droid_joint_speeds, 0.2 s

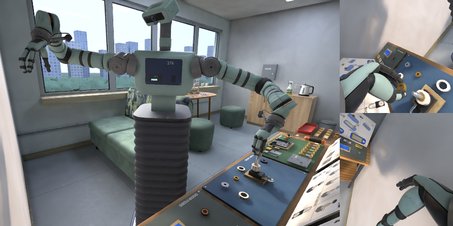R joints -22 93 47 118 117 -91 53, 358 -430 399, 0 0 -100, 100 0 0, 81, tips 13 -10 103, 18 89 104, 3 90 105. L joints 0 74 -11 104 114 -62 -29, 374 392 122, 1 0 -100, -61 79 0, 13, tips 13 -25 105, 21 -51 105, 6 -50 105. Torso joints 364. Base. Camera 989 58 421, -97 -2 -25, -3 100 4

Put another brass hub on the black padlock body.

[0.00, 0.00, 0.00, 0.00, 0.00, 0.00, 0.00, 0.00, 0.000, 0.000, 0.000, 0.000, 0.000, 0.000, 0.000, 0.000, 0.000, 0.00, -0.01, 0.03, -0.18, 0.56, -0.53, -0.76, 1.00, 0.000, 0.000, 0.000, 0.000, 0.000, 0.000, 0.000, 0.000, 0.000, 0.000, 0.000, 0.000, 0.00]
